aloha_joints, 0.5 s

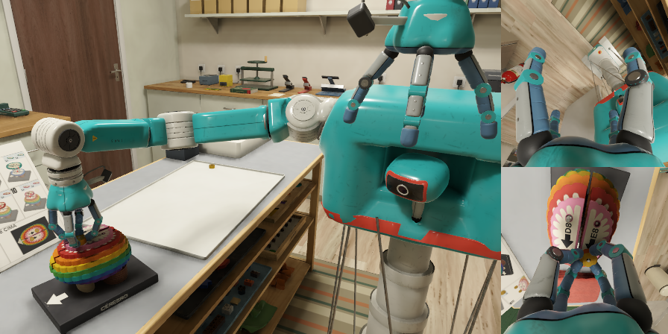R joints 40 76 -21 67 -103 101 134, 448 -612 155, -1 0 -100, 76 65 -1, 18, tips 0 -11 121, 19 0 121, 0 20 122, -12 0 120. L joints 123 19 -62 55 -69 114 -20, 418 -19 457, 0 0 -100, 0 -100 0, 126, tips 0 73 123, 73 0 123, 0 -73 123, -73 0 123. Torso joints 415. Base. Camera 865 -6 550, -84 -42 -35, -45 89 1
[2.152, 0.338, -1.083, 0.958, -1.199, 1.992, -0.344, 1.00, 0.000, 0.073, 0.123, 0.073, 0.000, 0.123, 0.000, -0.073, 0.123, -0.073, 0.000, 0.123, 0.690, 1.320, -0.368, 1.177, -1.805, 1.765, 2.345, 0.14, 0.000, -0.011, 0.121, 0.019, 0.000, 0.121, 0.000, 0.020, 0.122, -0.012, 0.000, 0.120, 0.415, 0.000, 0.000, 0.000]

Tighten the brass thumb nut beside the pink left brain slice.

[2.150, 0.339, -1.083, 0.958, -1.199, 1.991, -0.346, 1.00, 0.000, 0.073, 0.123, 0.073, 0.000, 0.123, 0.000, -0.073, 0.123, -0.073, 0.000, 0.123, 0.665, 1.260, -0.250, 1.180, -1.897, 1.826, 2.961, 0.02, 0.000, 0.016, 0.099, -0.021, 0.000, 0.087, 0.000, -0.022, 0.084, 0.023, 0.000, 0.087, 0.415, 0.000, 0.000, 0.000]
